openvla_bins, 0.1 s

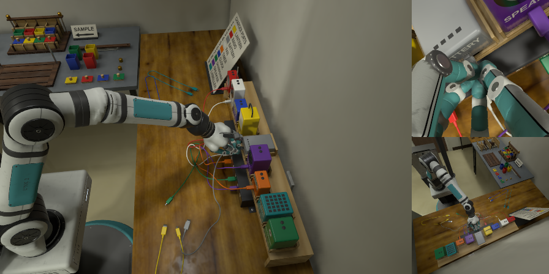R 105 43 994, 64 43 64, -76 48 44, 5, tips 0 -12 142, 9 -3 152, 3 8 150, -7 8 148, -13 -3 150. Base. Camera 906, 1 -63 -78

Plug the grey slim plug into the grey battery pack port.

128 128 128 127 126 130 15 128 128 128 128 128 128 128 128 128 128 128 128 128 128 128 128 128 128
